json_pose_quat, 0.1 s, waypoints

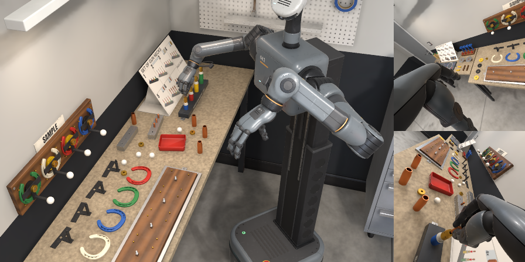R 265 -563 996, 15 -5 -99, 87 47 11, 0, tips 17 40 123, 24 58 125, 6 51 123, -14 43 56. L 473 380 1430, 0 0 -100, -100 0 0, 96, tips 17 13 122, 29 -106 123, 6 -107 125, -18 -107 121. Base. Camera 1051 1259 2318, -33 -71 -63, -90 44 -3
{"right": {"position": [0.265, -0.563, 0.996], "rotation": [0.076, 0.513, 0.855, 0.017], "gripper": 0.000, "thumb": [0.017, 0.040, 0.123], "index": [0.024, 0.058, 0.125], "middle": [0.006, 0.051, 0.123], "ring": [-0.014, 0.043, 0.056]}, "left": {"position": [0.473, 0.380, 1.430], "rotation": [0.000, 0.707, -0.707, 0.000], "gripper": 0.096, "thumb": [0.017, 0.013, 0.122], "index": [0.029, -0.106, 0.123], "middle": [0.006, -0.107, 0.125], "ring": [-0.018, -0.107, 0.121]}, "base": [0.000, 0.000, 0.000]}

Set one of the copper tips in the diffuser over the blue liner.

{"right": {"position": [0.265, -0.562, 0.992], "rotation": [0.077, 0.513, 0.855, 0.017], "thumb": [0.018, 0.047, 0.121], "index": [0.023, 0.049, 0.122], "middle": [0.006, 0.050, 0.122], "ring": [-0.013, 0.042, 0.057]}, "left": {"position": [0.472, 0.381, 1.430]}, "base": [0.001, 0.000, -0.001]}
